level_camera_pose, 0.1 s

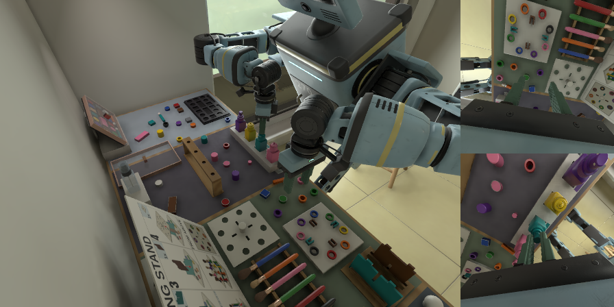R 99 542 707, 0 100 0, 18 0 98, 14. L 156 494 408, 0 100 0, -85 0 -52, 48. Base. Camera 666, -2 68 73, 100 3 0
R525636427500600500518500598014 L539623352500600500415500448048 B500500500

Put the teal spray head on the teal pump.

R525637427500600500505500600008
